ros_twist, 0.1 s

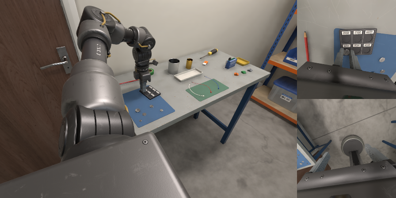R 455 45 294, 0 0 -100, 0 -100 0, 110. L 340 737 23, 1 0 -100, 0 -100 0, 19. Camera 84 78 545, 31 70 -65, 92 -40 0

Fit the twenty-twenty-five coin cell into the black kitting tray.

right_twist: {linear: {x: 0.000, y: 0.000, z: 0.000}, angular: {x: 0.00, y: 0.00, z: 0.00}}
right_gripper: {position: 0.110}
left_twist: {linear: {x: 0.000, y: 0.003, z: -0.010}, angular: {x: 0.00, y: 0.00, z: 0.00}}
left_gripper: {position: 0.015}
